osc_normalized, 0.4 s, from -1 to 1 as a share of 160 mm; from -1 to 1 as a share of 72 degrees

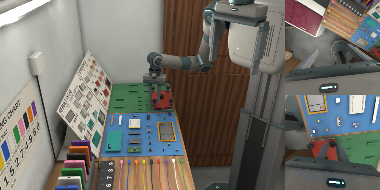R 227 -510 70, 0 -1 -100, 62 -79 0, 35. L 499 153 562, 0 0 -100, 0 -100 0, 128. Base. Camera 1152 577 843, -54 -70 -46, -79 62 -2

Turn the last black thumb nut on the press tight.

[0.001, -0.005, 0.001, -0.001, -0.002, 0.663, 0.46, 0.000, -0.003, 0.000, 0.000, 0.000, 0.000, -1.00, 0.000, 0.000, 0.000]
